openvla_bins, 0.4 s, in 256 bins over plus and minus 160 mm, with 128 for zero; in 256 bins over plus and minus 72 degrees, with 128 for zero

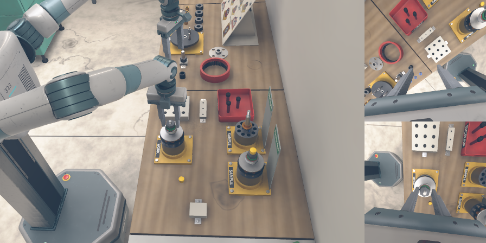R -43 5 1216, 6 65 76, 99 8 -15, 42. L -32 -287 1366, 6 65 76, -55 65 -52, 80. Base. Camera 1094, -6 -65 -76

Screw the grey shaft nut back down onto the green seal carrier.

127 128 128 125 96 91 84 128 128 128 128 128 128 160 128 128 128
